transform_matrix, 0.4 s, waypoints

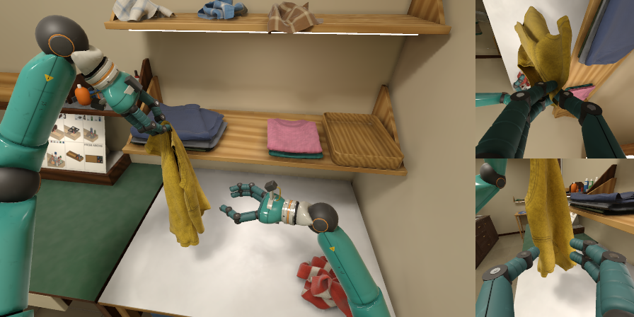R 495 -90 1119, 26 96 -14, 97 -26 -1, 47, tips 0 -32 145, 12 31 146, -12 31 147. L 520 73 1322, 33 -42 -84, 94 11 32, 0, tips 0 4 146, 12 -4 148, -12 -4 147. Base. Camera 47 -175 1601, 79 11 -60, 14 -99 -1
right matrix: 0.043 0.965 0.258 0.495 0.137 -0.262 0.955 -0.090 0.990 -0.006 -0.143 1.119; gripper: 0.047; thumb: 0.000 -0.032 0.145; index: 0.012 0.031 0.146; middle: -0.012 0.031 0.147
left matrix: 0.044 0.942 0.333 0.520 0.900 0.108 -0.422 0.073 -0.434 0.318 -0.843 1.322; gripper: 0.000; thumb: 0.000 0.004 0.146; index: 0.012 -0.004 0.148; middle: -0.012 -0.004 0.147
base: 0.000 0.000 0.000

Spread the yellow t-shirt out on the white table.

right matrix: 0.044 0.965 0.257 0.494 0.138 -0.261 0.955 -0.091 0.989 -0.006 -0.145 1.104; gripper: 0.046; thumb: 0.000 -0.033 0.146; middle: -0.012 0.032 0.146
left matrix: 0.044 0.942 0.334 0.520 0.900 0.108 -0.422 0.074 -0.433 0.319 -0.843 1.323; thumb: 0.000 -0.025 0.127; index: 0.012 0.022 0.133; middle: -0.012 0.017 0.135
